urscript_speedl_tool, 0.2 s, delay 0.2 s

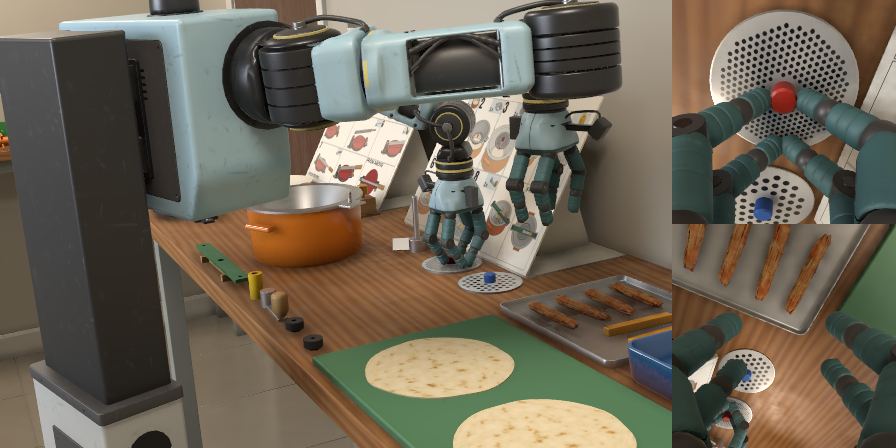R 261 337 1278, 0 100 0, -67 0 -74, 53, tips 19 -35 131, 19 35 131, -19 35 131, -19 -36 131. L 162 472 1521, -1 100 -1, 85 1 53, 13, tips 19 14 130, 19 -15 131, -19 -7 131, -19 5 131. Base. Camera 490, -2 25 97, 100 8 0

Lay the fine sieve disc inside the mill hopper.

speedl(in_tool([0.000, 0.000, 0.000, 0.00, 0.00, 0.00]), a=5) # right
rq_move(133) # right
set_thumb([0.000, 0.000, 0.000]) # right
set_index([0.000, 0.000, 0.000]) # right
set_middle([0.000, 0.000, 0.000]) # right
set_ring([0.000, 0.000, 0.000]) # right
speedl(in_tool([0.002, -0.002, -0.060, 0.00, 0.00, 0.00]), a=5) # left
rq_move(255) # left
set_thumb([0.000, 0.000, 0.000]) # left
set_index([0.000, 0.000, 0.000]) # left
set_middle([0.000, 0.000, 0.000]) # left
set_ring([0.000, 0.000, 0.000]) # left
set_base([0.000, 0.000, 0.00])
